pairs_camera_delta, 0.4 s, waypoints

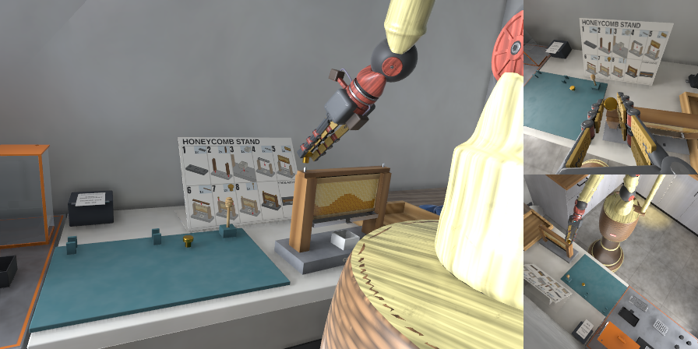R 117 -60 823, -47 56 68, 78 -9 62, 26. Base. Camera 1272, 7 -97 -24

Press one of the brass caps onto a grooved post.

position x=+1 y=+3 z=+1 rotation rx=+0.4 ry=+0.0 rz=+0.0 grip=-26
